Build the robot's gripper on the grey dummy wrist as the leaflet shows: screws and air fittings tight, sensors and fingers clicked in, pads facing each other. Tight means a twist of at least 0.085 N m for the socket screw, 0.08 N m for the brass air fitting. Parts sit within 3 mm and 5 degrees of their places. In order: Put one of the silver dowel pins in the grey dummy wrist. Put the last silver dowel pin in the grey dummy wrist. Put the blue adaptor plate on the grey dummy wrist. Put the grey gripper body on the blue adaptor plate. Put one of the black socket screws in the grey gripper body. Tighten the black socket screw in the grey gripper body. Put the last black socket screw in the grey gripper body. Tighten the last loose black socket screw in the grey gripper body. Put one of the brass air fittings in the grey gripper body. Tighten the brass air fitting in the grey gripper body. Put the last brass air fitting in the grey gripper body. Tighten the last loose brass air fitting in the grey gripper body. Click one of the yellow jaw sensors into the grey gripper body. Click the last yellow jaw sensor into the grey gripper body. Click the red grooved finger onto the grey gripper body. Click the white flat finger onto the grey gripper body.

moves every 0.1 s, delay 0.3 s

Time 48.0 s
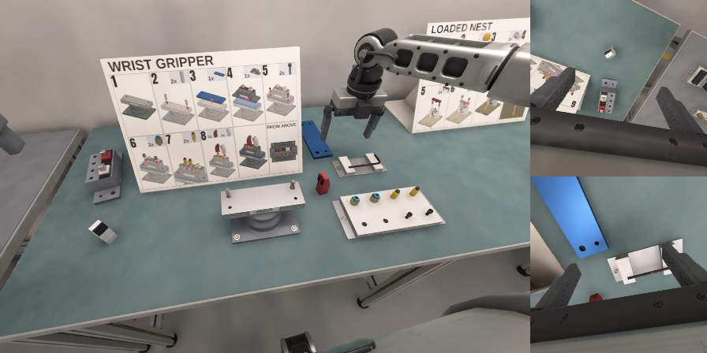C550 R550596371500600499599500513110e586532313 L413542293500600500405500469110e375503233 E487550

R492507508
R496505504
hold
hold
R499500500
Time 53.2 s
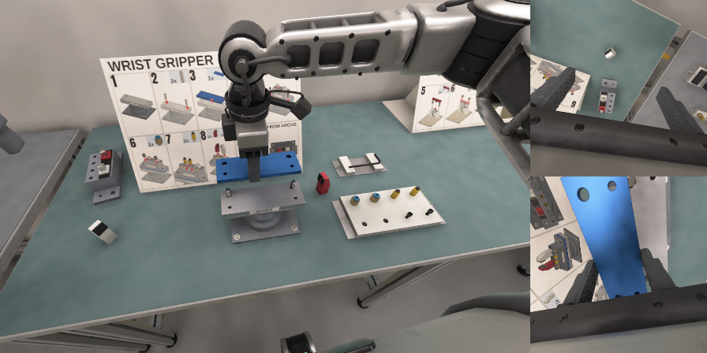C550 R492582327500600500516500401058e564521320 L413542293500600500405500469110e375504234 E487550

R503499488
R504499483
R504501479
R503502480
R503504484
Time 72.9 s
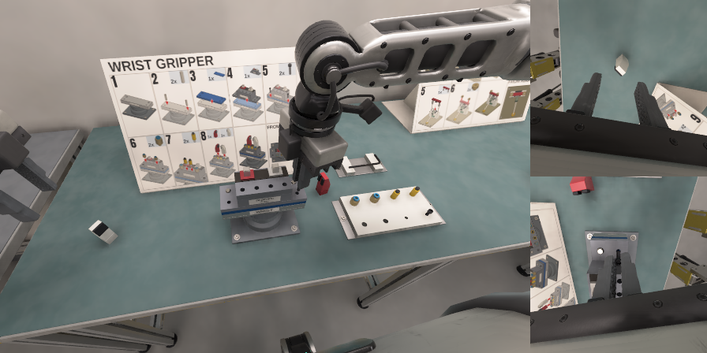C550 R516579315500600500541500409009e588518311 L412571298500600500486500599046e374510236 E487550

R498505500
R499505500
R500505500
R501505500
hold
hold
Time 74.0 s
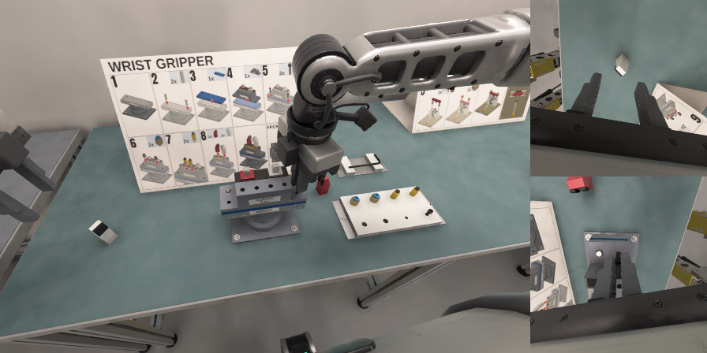C550 R515583314500600500542500409009e587520312 L412571298500600500486500599046e374510236 E487550

R500506500
R500505500500503500500
R501503500500515500500
R500501499500527500500
R500501499500534500500
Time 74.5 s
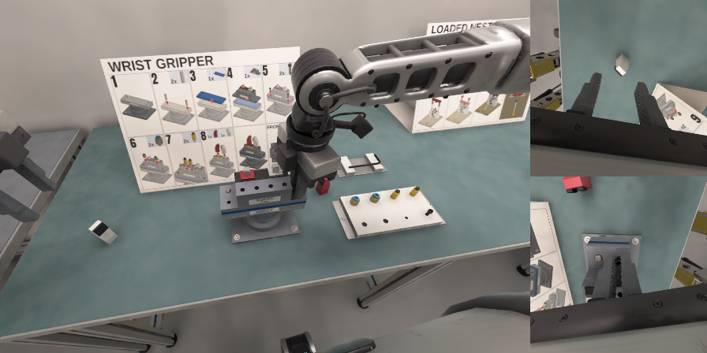C550 R515586315500600500540500408009e587522312 L412571297500600500486500599046e374510236 E487550

R500501499500533500500
R500501500500521500500
R500501500500508500500
hold
hold
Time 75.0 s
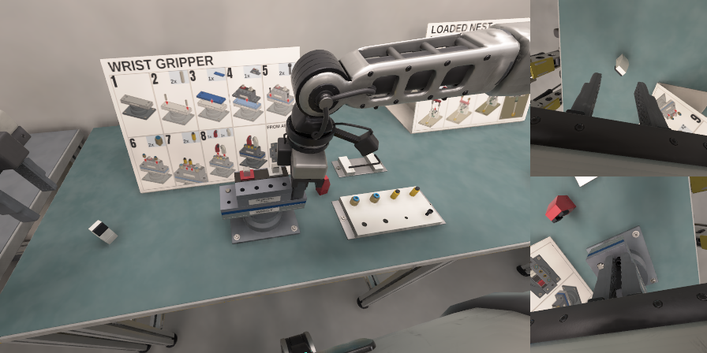C550 R515586315500600500491500400009e587522312 L412571298500600500486500599046e374510236 E487550

R500501500500500500515
R500501500500500500506
hold
hold
R500497500
R500491500
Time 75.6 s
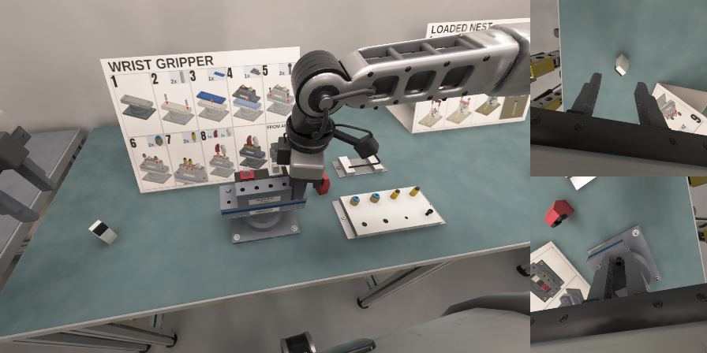C550 R515586315500600500491500400015e587522312 L412571297500600500486500599046e374510236 E487550

R500489500500500503500
R499494500499500509500
R499499500498500510485
hold
hold
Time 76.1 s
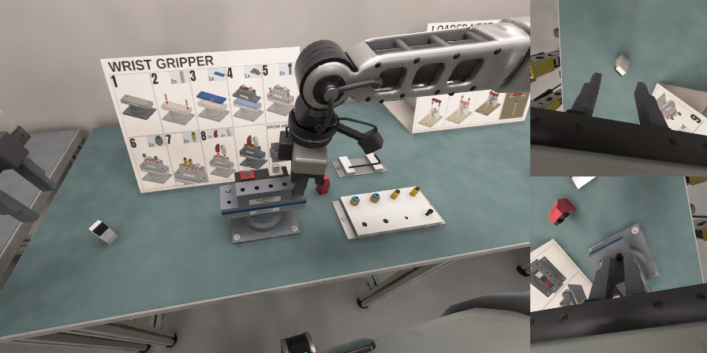C550 R515583315494600500491499400015e590522311 L412571298500600500486500599046e374510236 E487550

hold
R500504500
R501510500
R500511500498512500500e502503500
R500508500496532500500e500501500
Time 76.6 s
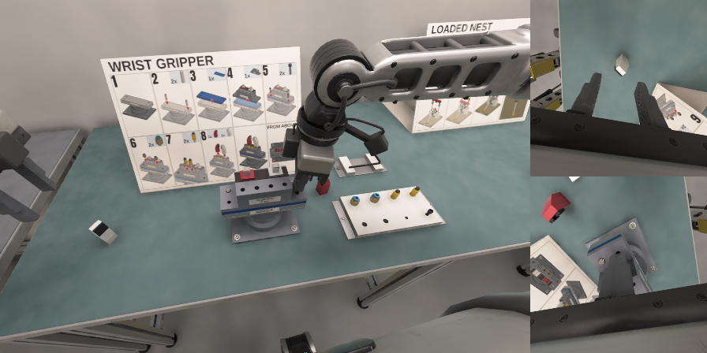C550 R515584315489599499491498400000e592523309 L412571298500600500486500599046e374510236 E487550

R500508500494546499500e501500500
R500508500494552499500
R500508500494553499500
R500508500494552499500
R500508500493552499500
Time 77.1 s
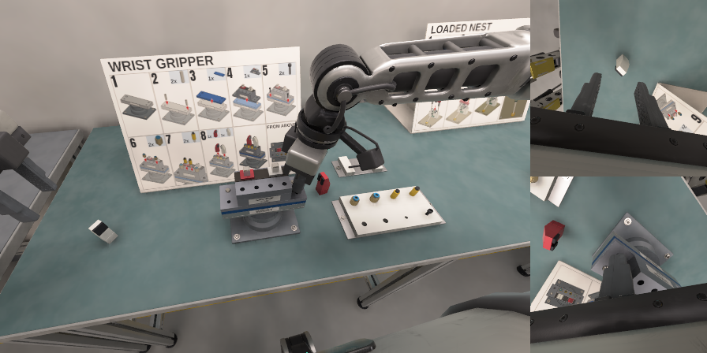C550 R515584315489599499437492423000e592522309 L412570298500600500486500599046e374510236 E487550

R500508500493553499500
R500508500494553499500e499500501
R500508500494553499500e499499501
R500508500494552499500e499501501
R500508500493552499500e501503500
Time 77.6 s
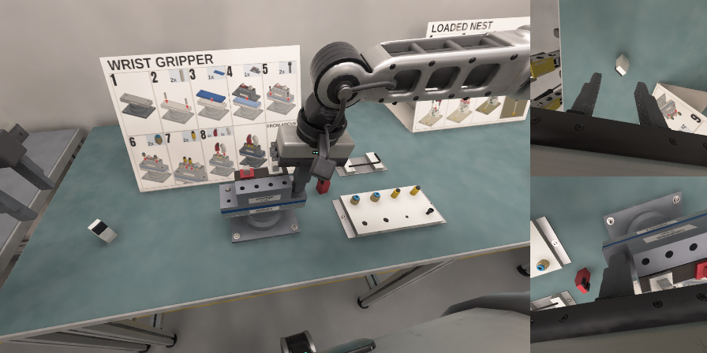C550 R515584315489599499401489508000e592523309 L412570298500600500486500599046e374510236 E487550

R500508500493553499500
R500508500493553499500
R500508500495541499500
R500508500497521500500
R500508500499506500500
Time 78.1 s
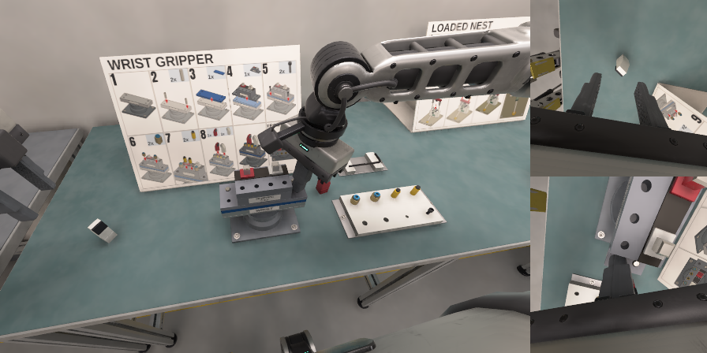C550 R515584315489599498450496587000e593522309 L412570298500600500486500599046e374509236 E487550

hold
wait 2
R500503500
R500498500500496500500
R500497500502476500500
R500497500505454501500e500497500
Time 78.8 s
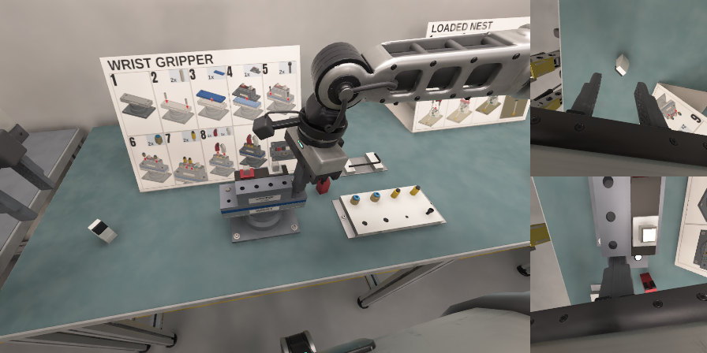C550 R515584315489599499467498594000e593522309 L412570298500600500486500599046e374509236 E487550

R500499500506444501500
R500500500507442501500
R500501500507441501500
R500500500507441501500e499498500
R500500500506442501500
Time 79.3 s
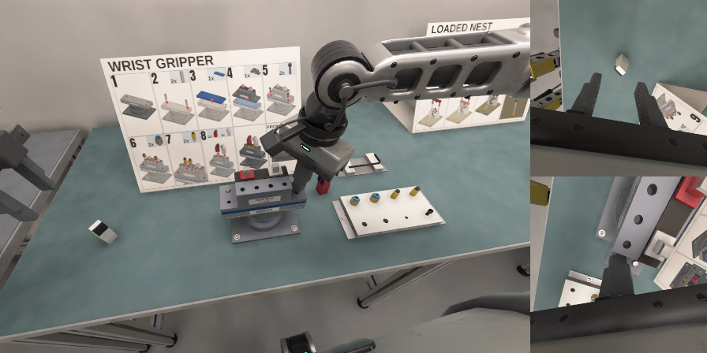C550 R515584315489599498416492553000e593523309 L412571298500600500486500599046e374510236 E487550

R500500500506442501500
R500500500507441501500
R500500500507441501500
R500500500506441501500e500501500
R500500500506442501500
